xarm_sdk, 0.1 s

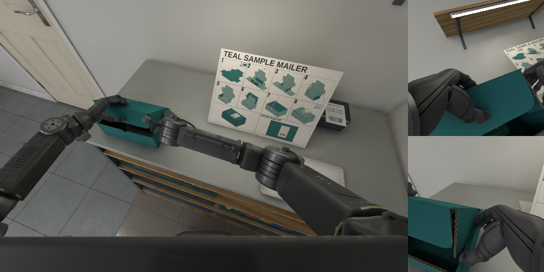R 529 169 93, 18 59 -79, 94 -33 -4, 62, tips 13 3 104, 18 77 105, 3 77 105, -10 77 102, -24 78 91. L 546 289 150, 36 -63 -68, -76 23 -61, 43, tips 15 -11 105, 17 -66 105, 3 -67 105, -10 -66 102, -23 -67 92. Base. Head 0 57. Camera 119 1 648, 54 0 -84, 0 -100 0
right.set_servo_cartesian([529.0, 169.0, 93.2, -177.1, -38.2, 68.8])
right.set_gripper_position(653)
right.move_thumb(13.3, 2.5, 104.3)
right.move_index(17.5, 77.2, 105.2)
right.move_middle(3.2, 76.9, 105.1)
right.move_ring(-10.4, 77.1, 102.1)
right.move_little(-23.6, 78.1, 90.7)
left.set_servo_cartesian([546.3, 289.2, 150.1, -138.3, -23.5, -126.4])
left.set_gripper_position(449)
left.move_thumb(14.7, -11.1, 104.8)
left.move_index(17.4, -65.7, 105.5)
left.move_middle(3.2, -66.8, 105.4)
left.move_ring(-10.1, -66.3, 102.3)
left.move_little(-22.9, -66.6, 91.8)
base.move(0.0, 0.0, 0.0)
head.move(-0.1, 57.3)

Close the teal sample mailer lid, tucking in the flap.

right.set_servo_cartesian([529.6, 168.9, 86.5, -177.0, -37.6, 68.3])
right.set_gripper_position(647)
right.move_thumb(7.6, 1.4, 104.1)
right.move_index(14.4, 75.4, 105.2)
right.move_middle(3.2, 76.7, 105.1)
right.move_ring(-10.5, 76.9, 102.1)
right.move_little(-23.8, 78.1, 90.5)
left.set_servo_cartesian([542.9, 291.5, 129.8, -131.8, -21.2, -128.3])
left.set_gripper_position(259)
left.move_thumb(13.0, -19.1, 103.8)
left.move_index(17.4, -62.5, 105.5)
left.move_middle(3.2, -65.9, 105.3)
left.move_ring(-10.1, -62.5, 102.2)
left.move_little(-23.0, -64.3, 91.8)
base.move(0.0, 0.1, 0.0)
